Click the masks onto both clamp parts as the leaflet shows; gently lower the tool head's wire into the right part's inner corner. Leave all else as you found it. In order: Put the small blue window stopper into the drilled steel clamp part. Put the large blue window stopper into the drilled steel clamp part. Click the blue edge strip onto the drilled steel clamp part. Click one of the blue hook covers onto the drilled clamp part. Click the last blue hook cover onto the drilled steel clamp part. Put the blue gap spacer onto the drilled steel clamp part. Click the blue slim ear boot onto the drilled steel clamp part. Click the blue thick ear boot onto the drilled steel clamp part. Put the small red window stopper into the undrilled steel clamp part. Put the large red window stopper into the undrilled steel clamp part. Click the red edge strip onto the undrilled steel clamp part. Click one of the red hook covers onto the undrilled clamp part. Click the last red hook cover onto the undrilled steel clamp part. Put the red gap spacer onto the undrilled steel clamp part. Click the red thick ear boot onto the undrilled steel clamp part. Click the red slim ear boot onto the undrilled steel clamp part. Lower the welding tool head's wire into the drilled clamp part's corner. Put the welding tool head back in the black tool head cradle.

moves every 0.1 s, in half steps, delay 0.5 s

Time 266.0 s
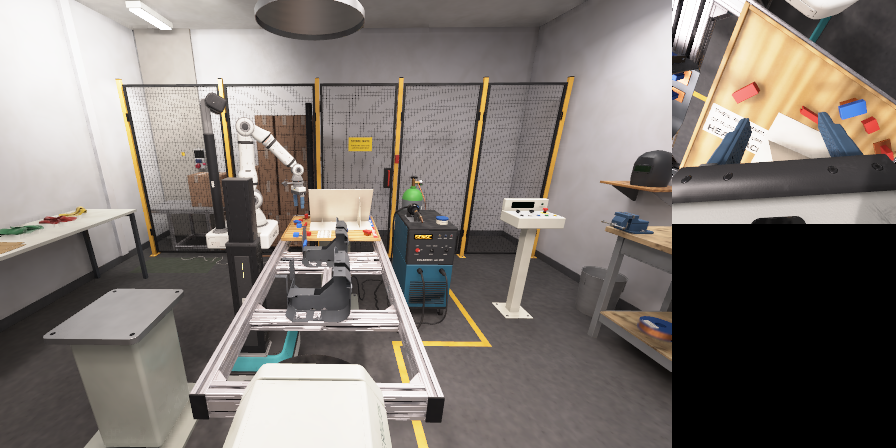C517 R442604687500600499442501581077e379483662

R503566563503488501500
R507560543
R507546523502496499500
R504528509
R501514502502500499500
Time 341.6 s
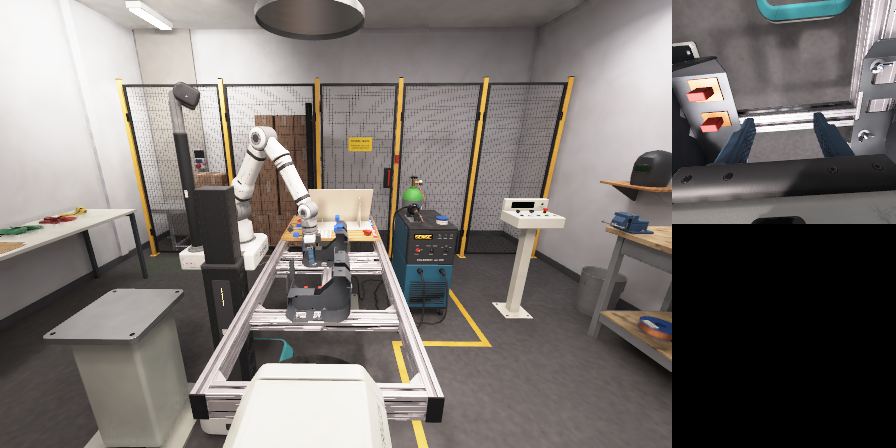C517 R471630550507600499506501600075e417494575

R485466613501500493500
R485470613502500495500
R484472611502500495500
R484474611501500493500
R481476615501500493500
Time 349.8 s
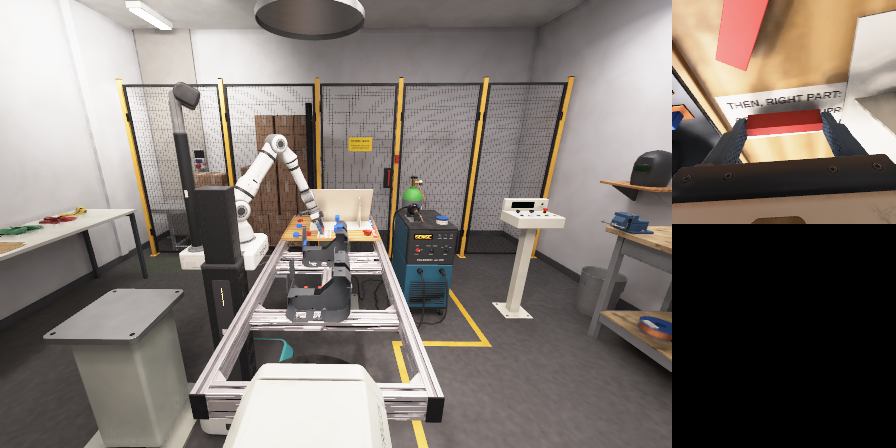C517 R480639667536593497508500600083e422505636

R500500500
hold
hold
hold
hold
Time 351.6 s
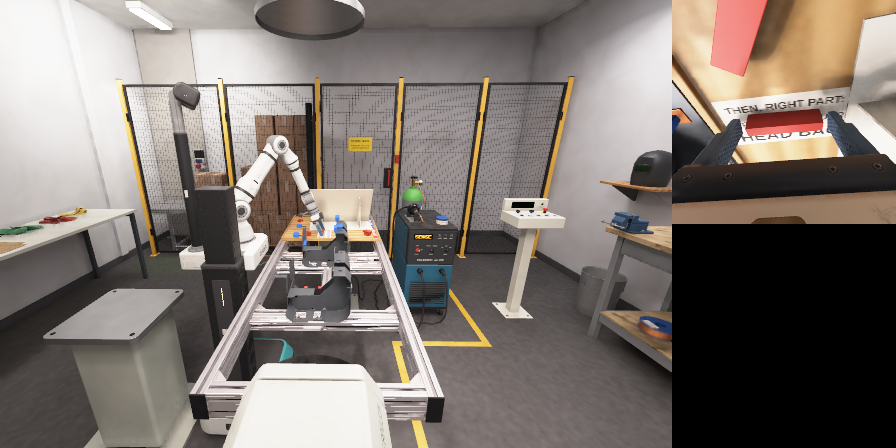C517 R480641667536593497508500600098e423506636

R497492499513536509460
R497492499512536507460
R498492501512536507500
R498492501511536508460
R499492498511536508464
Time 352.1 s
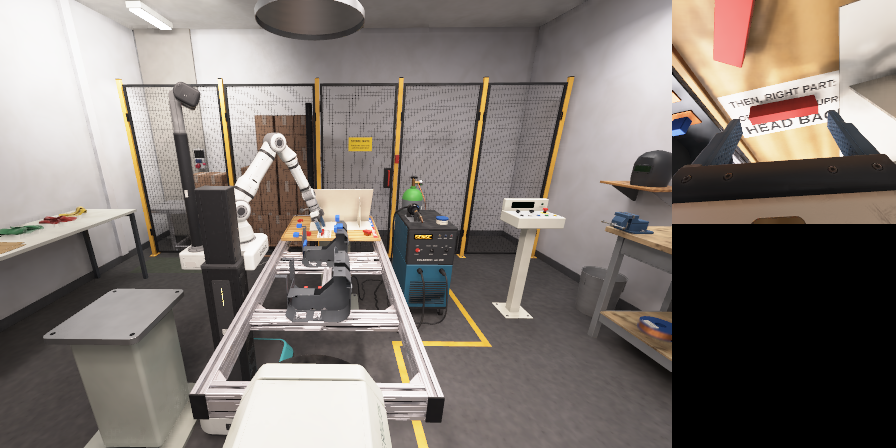C517 R480635667533595497524495597098e420503633

R499492498511536508500
R499490498509536509500
R500490500509538509500
R499492498508538507500
R501492497508536507500
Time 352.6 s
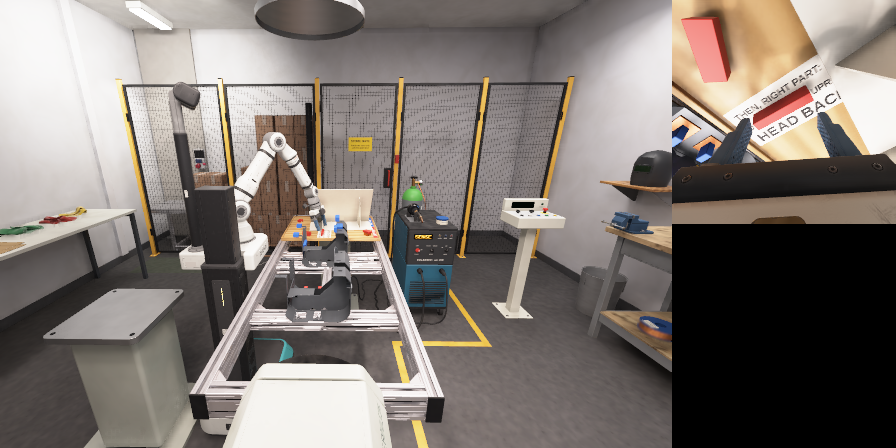C517 R479633667525597498554488583066e421502632

R502492499506536508500
R504492498506538508500
R502494499506538508500
R502492499504538509500
R503492501504536509500
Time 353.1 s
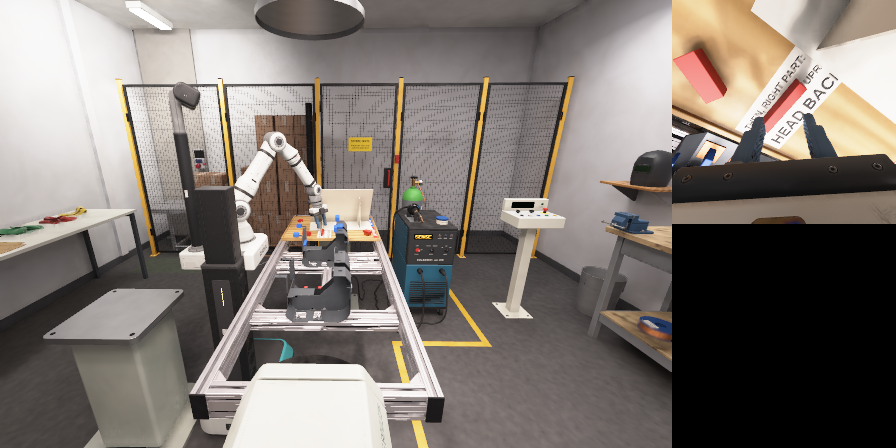C517 R479631666517599499580487559043e421502630

R503494501504536509500
R503494501504538509500
R502496499502536510500
R500502500502532508500
R500506500501526506500
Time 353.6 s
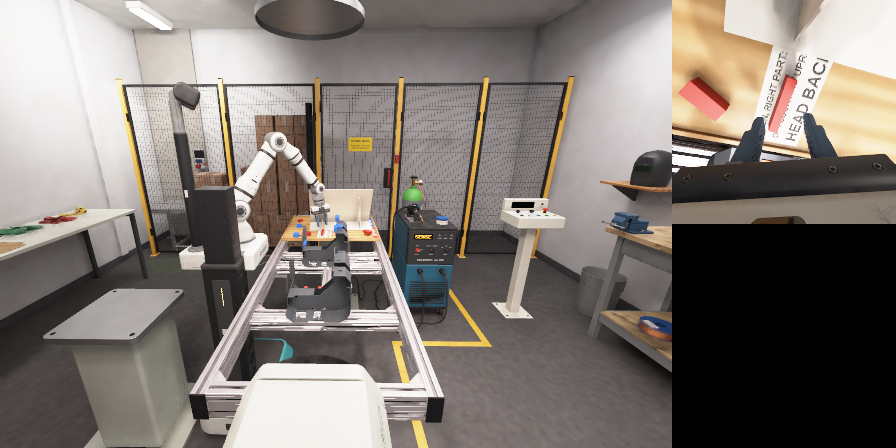C517 R480629666509600499596492528043e423502629

R500512500501516502500
R500516500
R500514500
hold
hold
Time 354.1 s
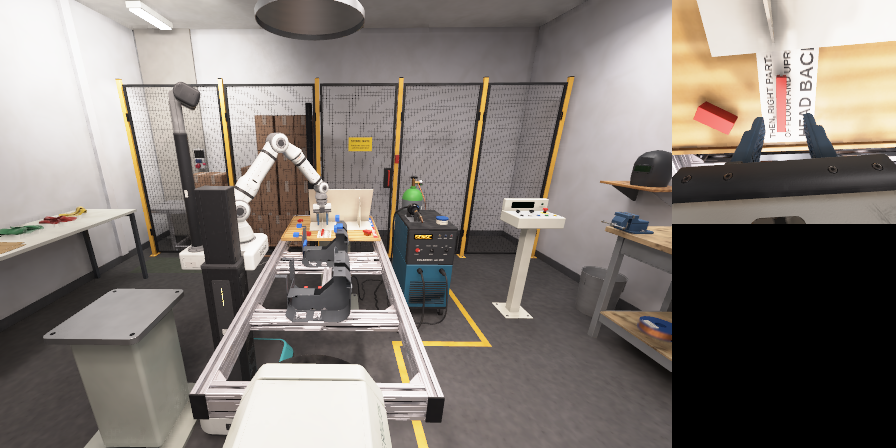C517 R480628667501600500600499497043e425504629

hold
R498506501501500502493
R496516502
R496528502
R496536502
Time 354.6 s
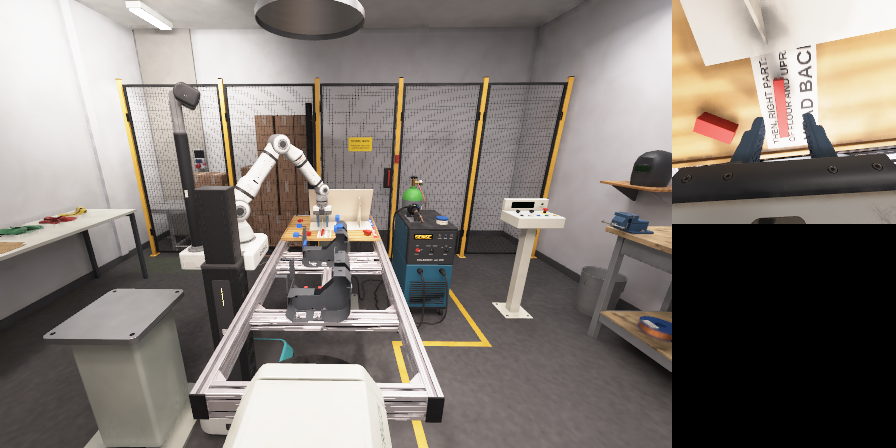C517 R480631667500600500600500492043e426505630

R499538503
R498532501
R500522500
R500514500
hold
hold
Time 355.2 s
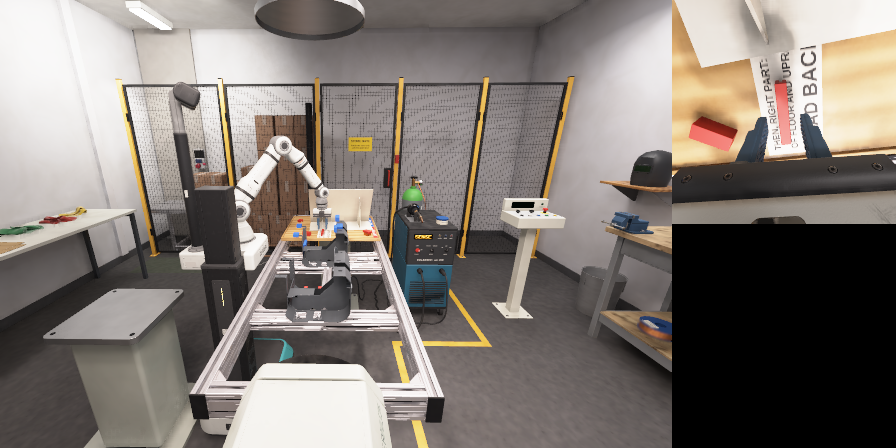C517 R479637667500600500600500492036e430508632

R500500500500500500464
hold
hold
hold
R499498498
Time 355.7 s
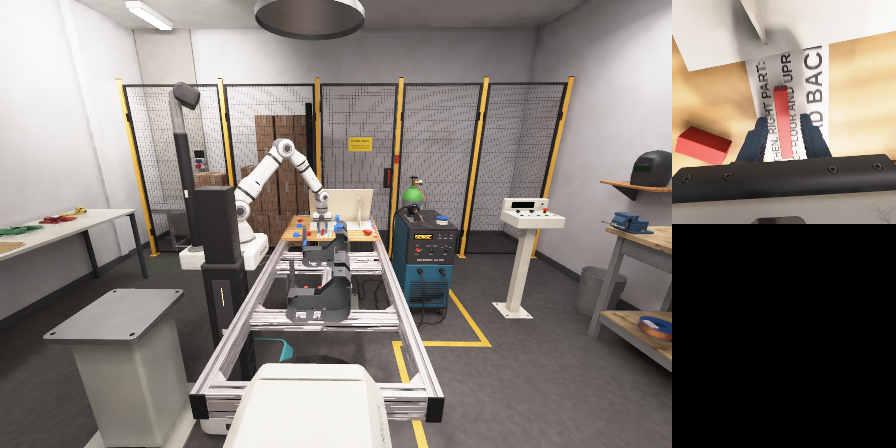C517 R479641667500600500600500492036e431510633

hold
hold
hold
R500488500
R498474496
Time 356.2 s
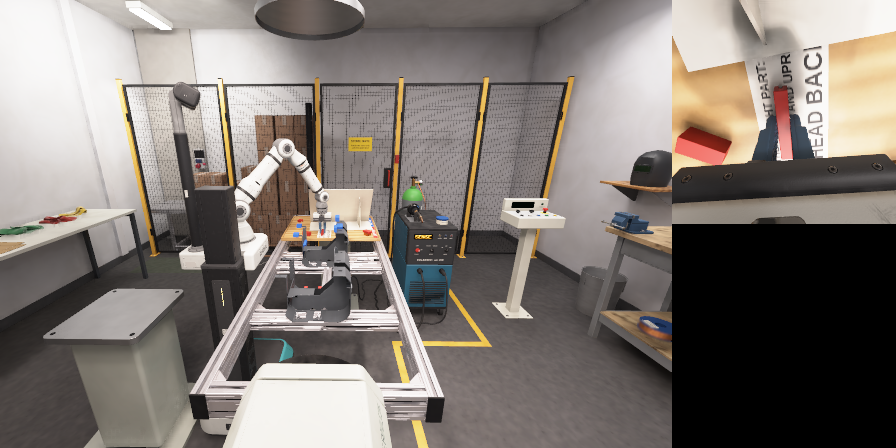C517 R479642667500600500600500492013e431510633

R496462478
R492462455
R490468427
R486478405498500501500
R484486390
R485490388
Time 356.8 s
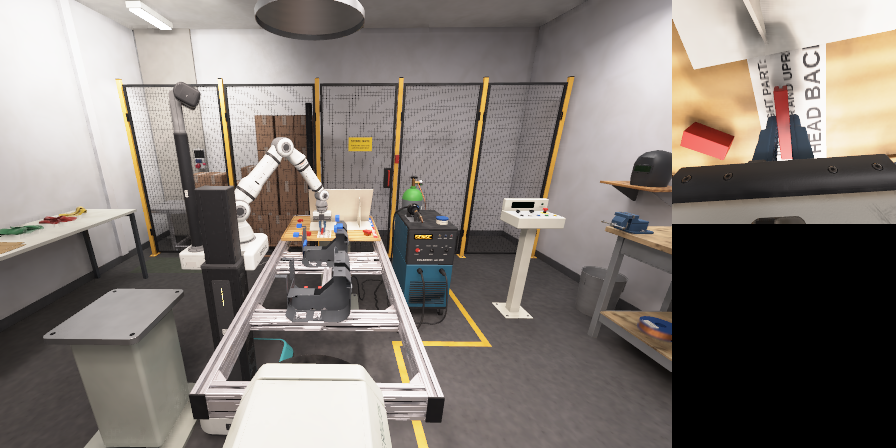C517 R479637665500600500600500492013e429507631

R485494388
R487494387
R488494386
R488496386498498501500
R489496388
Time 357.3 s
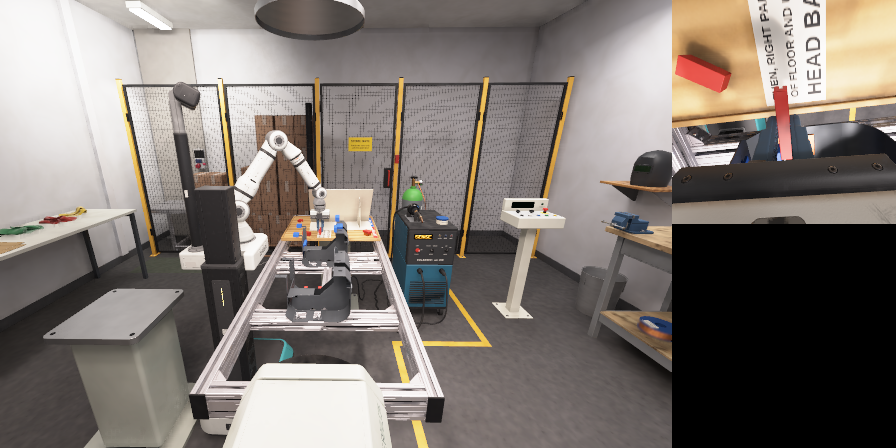C517 R476632644499600500600501492013e425500620

R491498387
R491498387
R490498385
R492498384
R493500386497498499500
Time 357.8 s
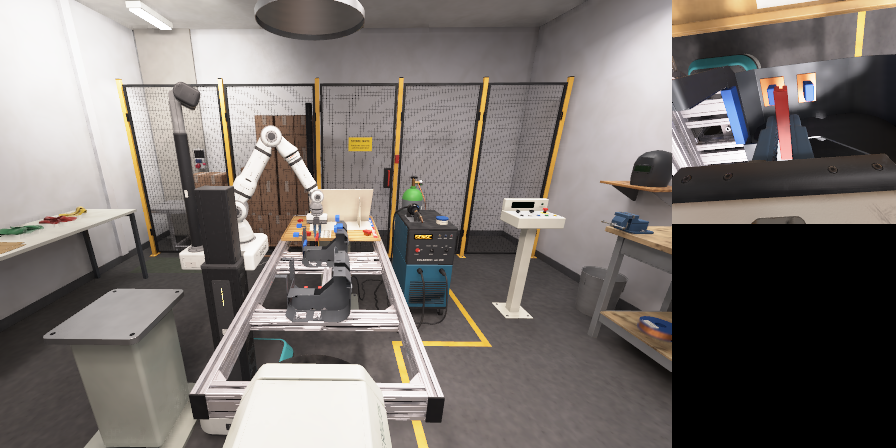C517 R473630612499600501600501493013e421495603

R493500386
R493500386
R493500386
R495500385
R493500386
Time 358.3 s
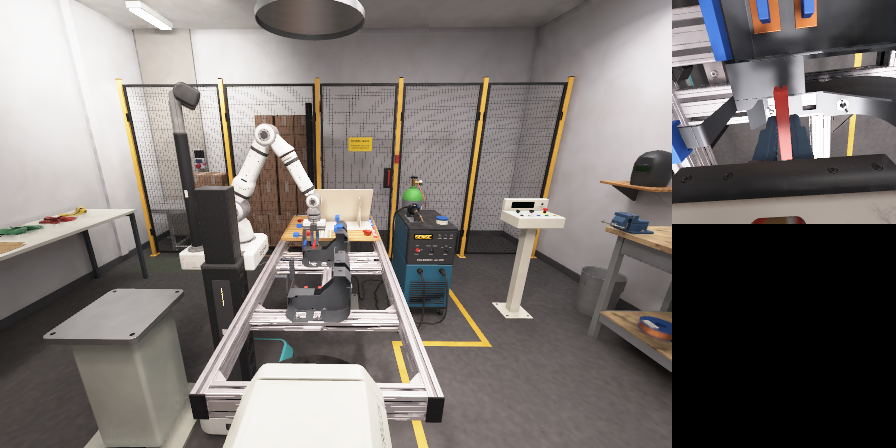C517 R471630586499600501600501493013e420494592

R492500384
R492500384
R490500385498498501500
R488500386
R483498389
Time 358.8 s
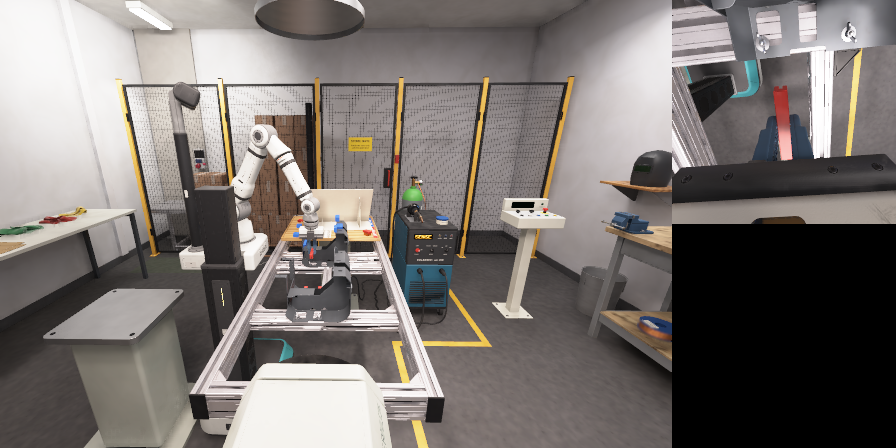C517 R469630554500600501600500494013e419496575

R474496393498500501500
R463494402
R451492428
R444492456
R452506478
